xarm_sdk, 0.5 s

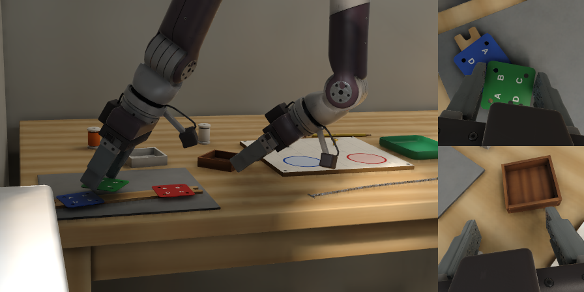R 529 -143 29, 76 8 -64, 11 -99 0, 80. L 648 129 38, 48 17 -86, 28 -96 -3, 59. Camera -19 883 335, 50 -83 -24, -85 -52 3
right.set_servo_cartesian([528.6, -142.6, 29.1, -179.6, -50.2, 5.8])
right.set_gripper_position(725)
left.set_servo_cartesian([648.3, 129.3, 37.9, -178.1, -30.4, 15.6])
left.set_gripper_position(533)

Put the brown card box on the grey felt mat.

right.set_servo_cartesian([544.2, -169.1, 36.6, -179.6, -50.2, 5.6])
right.set_gripper_position(818)
left.set_servo_cartesian([609.1, 81.9, 110.2, -177.8, -25.9, 29.9])
left.set_gripper_position(480)
